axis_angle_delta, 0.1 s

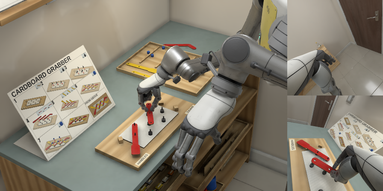R 502 -154 91, -2 7 -100, 99 13 -1, 0, tips 17 41 133, 18 62 134, 7 49 68, -11 46 61. L 325 508 479, 0 -1 -100, -64 -76 1, 104, tips 9 10 133, 25 -112 135, 6 -113 135, -11 -113 131. Base. Camera 345 1254 1159, 10 -81 -58, -99 -10 -4

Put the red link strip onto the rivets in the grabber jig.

right position: 0.1 0.6 -1.2; rotation: -0.72 0.02 -0.69 0.4; thumb: 0.0 0.5 -0.1; index: 0.1 -0.5 -0.2; middle: 0.0 0.0 0.0; ring: 0.0 0.0 0.0
left position: 0.0 0.0 0.0
base: 0.0 0.0 0.0
